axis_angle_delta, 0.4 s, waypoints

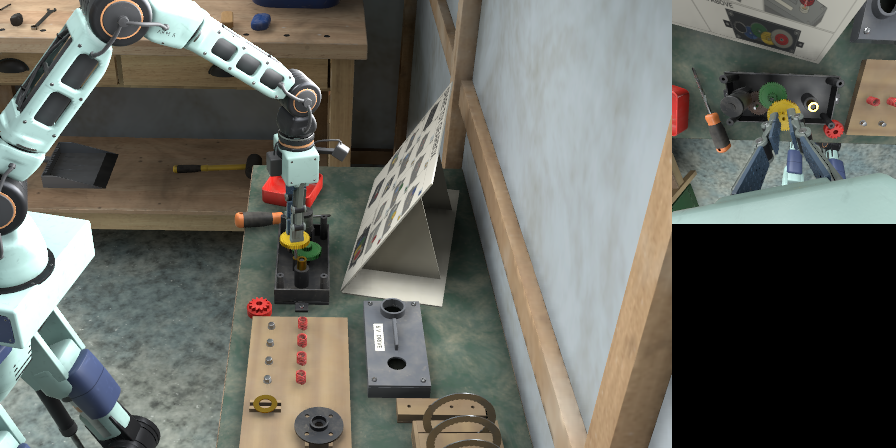R 447 295 102, -1 0 -100, 51 -86 0, 15. Base. Camera 798 -1054 1051, -16 81 -56, 98 22 3

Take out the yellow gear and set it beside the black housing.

position: 1.2 -4.8 1.0; gripper: 0.0
base: 0.0 0.0 0.0
